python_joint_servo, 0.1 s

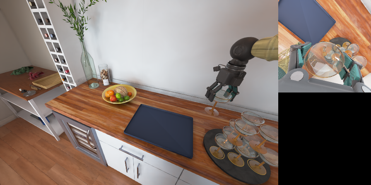R joints 139 35 50 104 -53 -75 24, 701 -147 370, 1 2 -100, 45 -89 -1, 87. Torso joints 743. Base. Camera 131 36 696, 75 35 -56, 42 -91 0
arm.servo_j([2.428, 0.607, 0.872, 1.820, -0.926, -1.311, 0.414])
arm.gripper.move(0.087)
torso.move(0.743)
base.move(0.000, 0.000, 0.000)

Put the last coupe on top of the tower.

arm.servo_j([2.470, 0.677, 0.850, 1.807, -0.932, -1.377, 0.347])
arm.gripper.move(0.078)
torso.move(0.742)
